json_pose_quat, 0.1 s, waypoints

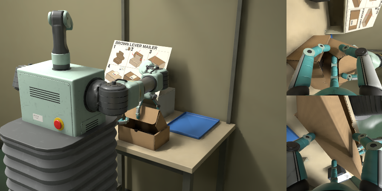R 596 -7 993, -12 0 -99, -48 87 6, 108, tips 0 -62 146, 52 30 147, -55 31 146. L 548 98 966, 98 -12 -13, 17 44 88, 28, tips 0 23 147, 18 -11 146, -20 -11 146. Base. Camera -888 -911 1703, 80 50 -33, 53 -85 1
{"right": {"position": [0.596, -0.007, 0.993], "rotation": [0.057, 0.251, -0.966, -0.015], "gripper": 0.108, "thumb": [0.000, -0.062, 0.146], "index": [0.052, 0.030, 0.147], "middle": [-0.055, 0.031, 0.146]}, "left": {"position": [0.548, 0.098, 0.966], "rotation": [0.583, 0.431, 0.616, 0.309], "gripper": 0.028, "thumb": [0.000, 0.023, 0.147], "index": [0.018, -0.011, 0.146], "middle": [-0.020, -0.011, 0.146]}, "base": [0.000, 0.000, 0.000]}

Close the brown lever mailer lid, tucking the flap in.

{"right": {"position": [0.596, -0.006, 0.993], "rotation": [0.054, 0.252, -0.966, -0.015], "gripper": 0.104, "thumb": [0.000, -0.062, 0.147], "index": [0.050, 0.028, 0.147], "middle": [-0.053, 0.031, 0.146]}, "left": {"position": [0.549, 0.098, 0.966], "rotation": [0.583, 0.431, 0.615, 0.310], "gripper": 0.029, "thumb": [0.000, 0.022, 0.146], "index": [0.019, -0.012, 0.147], "middle": [-0.020, -0.012, 0.147]}, "base": [0.000, 0.000, -0.001]}
